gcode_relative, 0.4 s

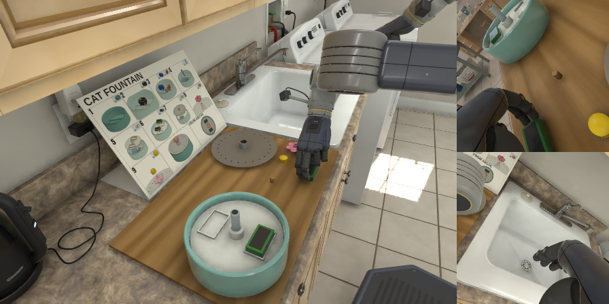R 404 -50 1146, 0 0 -100, 100 0 0, 96, tips 15 -12 123, 21 106 124, 4 106 125, -13 107 122, -28 104 102. L 445 231 947, -12 -2 -99, 19 -98 0, 55, tips 15 -12 125, 24 -82 125, 7 -82 125, -10 -40 61, -21 -40 55. Base. Camera 198 817 1441, 55 -60 -58, -77 -64 -6

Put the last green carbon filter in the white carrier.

T2 G91 G1 X0.7 Y3.0 Z14.3 A0.0 B0.0 C0.0 S39.7
T2 M100 (ring) 0.1 -0.5 -2.7
T2 M100 (little) -0.5 0.5 -1.1
